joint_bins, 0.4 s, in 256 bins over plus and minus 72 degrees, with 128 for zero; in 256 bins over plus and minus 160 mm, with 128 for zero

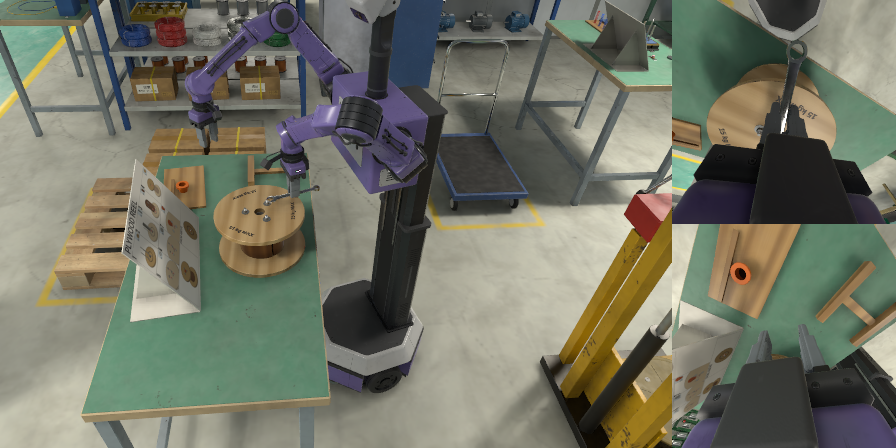R joints 148 12 1 96 3 -62 78, 529 -300 1077, 0 0 -100, -85 -53 0, 40. L joints 141 22 53 128 -37 -65 -80, 334 54 1063, 0 0 -100, -4 100 0, 13. Torso joints 827. Base. Camera 676 1214 1981, -29 -70 -66, -93 36 3

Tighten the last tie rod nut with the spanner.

128 128 128 128 128 128 128 109 126 132 124 130 122 130 123 1 128 128 128 128
